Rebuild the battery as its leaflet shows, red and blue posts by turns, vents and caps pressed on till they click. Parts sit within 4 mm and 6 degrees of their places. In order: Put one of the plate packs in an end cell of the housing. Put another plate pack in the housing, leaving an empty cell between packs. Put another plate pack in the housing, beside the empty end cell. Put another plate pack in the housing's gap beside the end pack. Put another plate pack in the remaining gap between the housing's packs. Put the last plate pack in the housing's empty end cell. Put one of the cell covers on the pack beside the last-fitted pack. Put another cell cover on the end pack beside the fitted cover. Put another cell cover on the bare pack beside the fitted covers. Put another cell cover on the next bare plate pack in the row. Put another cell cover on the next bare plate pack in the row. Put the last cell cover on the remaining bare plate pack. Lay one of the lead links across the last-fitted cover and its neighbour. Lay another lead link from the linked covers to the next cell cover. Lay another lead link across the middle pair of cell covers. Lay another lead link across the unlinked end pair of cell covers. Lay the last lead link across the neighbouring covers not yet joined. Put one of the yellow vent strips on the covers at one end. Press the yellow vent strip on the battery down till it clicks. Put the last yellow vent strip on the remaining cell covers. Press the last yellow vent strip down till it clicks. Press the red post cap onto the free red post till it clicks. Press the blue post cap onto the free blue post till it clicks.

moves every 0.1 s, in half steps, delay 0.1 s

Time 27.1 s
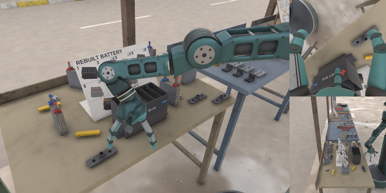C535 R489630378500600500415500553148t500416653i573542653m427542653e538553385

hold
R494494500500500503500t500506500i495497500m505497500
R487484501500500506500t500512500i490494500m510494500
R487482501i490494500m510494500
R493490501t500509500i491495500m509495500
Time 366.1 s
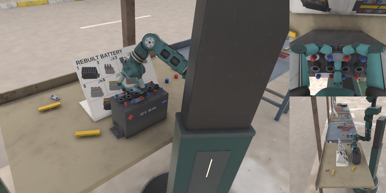C535 R487628446499600503599501515031t500476635i519511635m478513635e562596425

Rt500497500i503502500m497502500
Rt500495500i504503500m495503501
Rt500495500
Rt500496500m495503502
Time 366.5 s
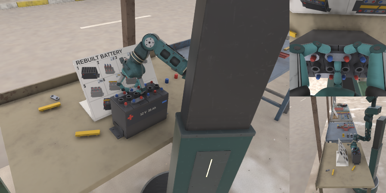C535 R487628446499600503599501515038t500472635i522513635m476514634e562596425

hold
Rt500497502i502501501m498501502
Rt500501501i498499499m502499500
Rt500504500i495497498m506497499
Rt500506499i493496496m508496497
R502500500t500505498i496497498m506497498
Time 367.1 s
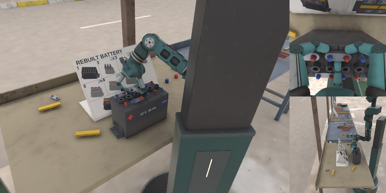C535 R487628446499600503599501515039t500470636i523513635m476514634e562596425

R500490500t500502500i496498500m504498500
R500474502t500499501i499500502m500500502
R503456508t500497502i501501502m498501502
R509446519500502498500t500498501i505503502m497502501
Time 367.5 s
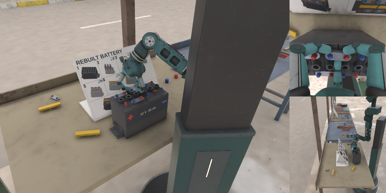C535 R488626446499600503599501515032t500474635i519511635m478513635e561596425

R520454548500506498500t500497501i507504501m495503501
R534468576500510498500
R542478593500512500500
R545484595500512500500t500499500
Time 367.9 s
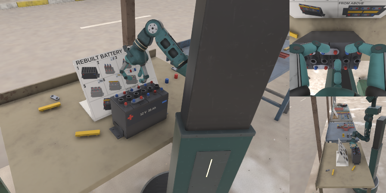C535 R492617456499600503599500511042t500471636i525514636m474515636e556596427

R545488595500512498500
R545488595500512498500
R545488595500512498500
R545490595500510498500
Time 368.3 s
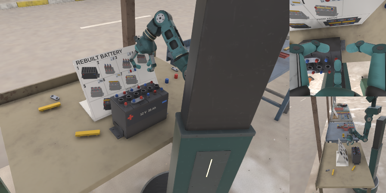C535 R501613476499600502600501502044t500470636i526515636m474515636e550596433

R545490595502510498500
R545490595502512500500
R545490595500514500500
R547492595500514498500
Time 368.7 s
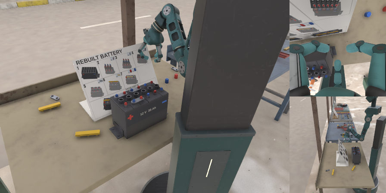C535 R511611497499600502600501494044t500470636i526515636m474515636e547594446

R546492593502512498500
R546490593502512500500
R546490593500512500500
R548490593500512498500
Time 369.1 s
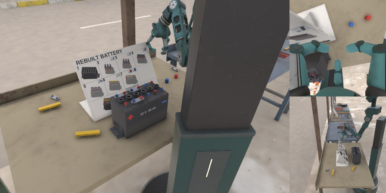C535 R521609517500600501599501484044t500470636i526515636m474515636e548590461

R550490592500512498500
R550488592502512500500
R550488590502512500500
R550488590502514500500
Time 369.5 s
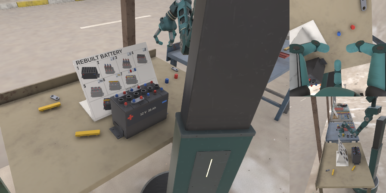C535 R532607537500600500597500475044t500470636i526515636m474515636e552582476

R552488590500514500500
R550490590500512500500
R547490585502510500500
R542490575502510500500
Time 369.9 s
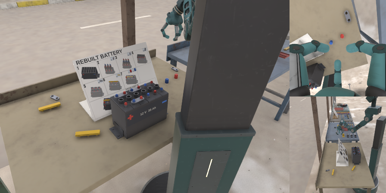C535 R543605557500600499594500466044t500470636i526515636m474515636e557570490

R532492558502508500500
R524494541502506500500
R511496523
R503498508
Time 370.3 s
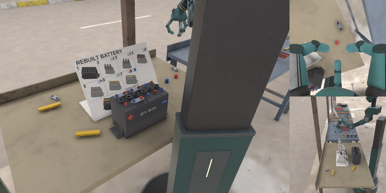C535 R550603570500600499592500460044t500470636i526515636m474515636e561558499

hold
hold
R500502500
R500510500e498510500
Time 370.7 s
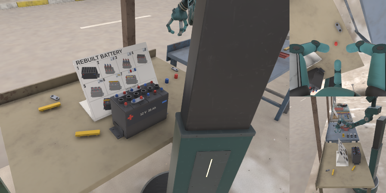C535 R551603571500600500592500460044t500470636i526515636m474515636e561558500

R500522500e498522500
R500534500e498534500
R500542500e498540500
R500552500e498544498
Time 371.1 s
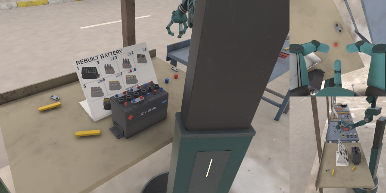C535 R551608571500600500592500460044t500470636i526515636m474515636e561562499

R500550500e498544498
R500544500e498544500
R500542500e498544500
R500540500e498542500
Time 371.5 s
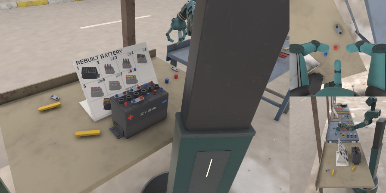C535 R551618571500600500592500460044t500470636i526515636m474515636e561571499

R500540500e498542500
R500542500e498542500
R500542500e498542500
R500542500e498542500
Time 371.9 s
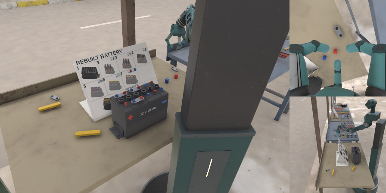C535 R551627571500600500592500460044t500470636i526515636m474515636e561580499

R500540500e498542500
R500542500e498542500
R500540500e498542500
R500540500e498542500
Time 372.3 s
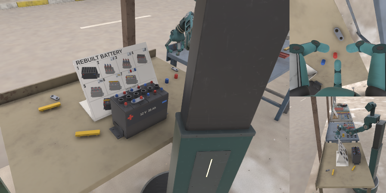C535 R551637571500600500592500460044t500470636i526515636m474515636e561589499

R500540500e498542500
R500540500e498542500
R500534500e498540500
R500522500e498530502
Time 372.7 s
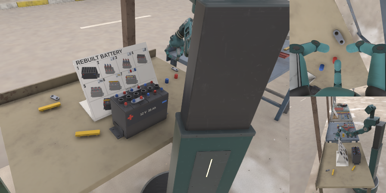C535 R551645571500600500592500460044t500470636i526515636m474515636e561599499

hold
hold
hold
hold
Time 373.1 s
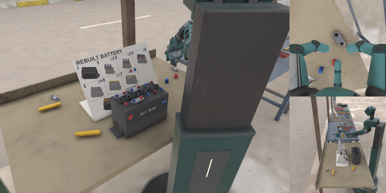C535 R551648571500600500592500460044t500470636i526515636m474515636e561602500

hold
R500522500t500498500i501501500m499501500
R498542500
R498556498
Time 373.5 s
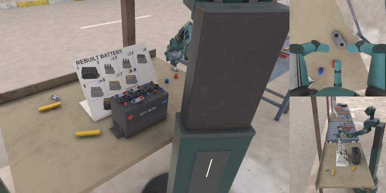C535 R551651571500600500592500460045t500469636i527515636m473516637e561603499

R498560498
R500558498
R500548500
R500534502502502500500
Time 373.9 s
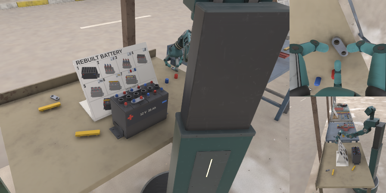C535 R551663571500600499592500460047t500468636i527516636m472516637e561604498

R500522502
R500512500
hold
hold
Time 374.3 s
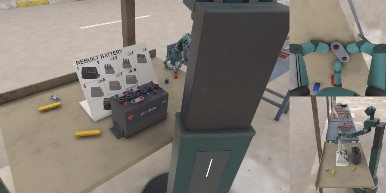C535 R551667571500600500591500459047t500468636i527516636m473516636e561604498

Rt500504500i496498500m504498500
hold
hold
Rt500505501i496498501m504498501
Ri496498501m504498501
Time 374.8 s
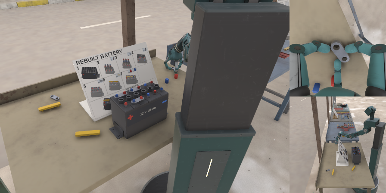C535 R551667571500600500591500459039t500472636i524514636m476514636e561604498

Rt500504500i500500501
Rt500503500m504498500
Rt500500499i498499499m502499499
Rt500502498i493496497m504498497
Rt500504497i490494495m507496496
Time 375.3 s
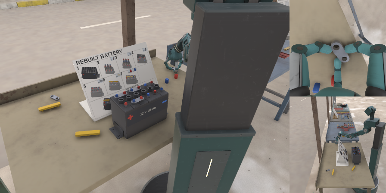C535 R551667571500600501591500459032t500476636i523513636m480512636e561604498

R500498498i490494495m507496496
R500486498
R500470498
R500452498500502500500i491494495
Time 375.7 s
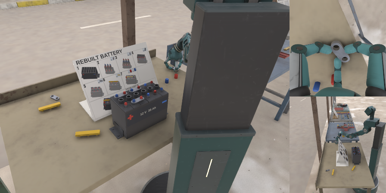C535 R551665571500600500591500460030t500476636i522513636m482511635e561605498

R501450490500510500500m505498497
R501458480500520500500i491494495
R501472474498526500500
R499476474498526500500
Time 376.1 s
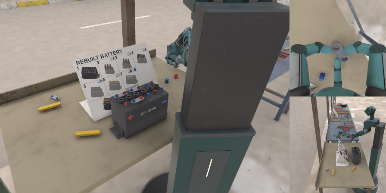C535 R551656568500600500587500450030t500476636i522513636m482510635e560609495

R499480478500522500500
R500486484500516498500
R501492490500510498500
R499496496500504500500
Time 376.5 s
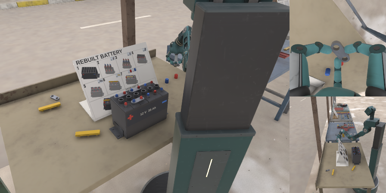C535 R551652564501600500579500438030t500476636i522513636m482510635e559614490

Ri491493495m505498498
Ri491493495m505498498
Ri491493495m505498498
Ri491493495m505498497 B497500496
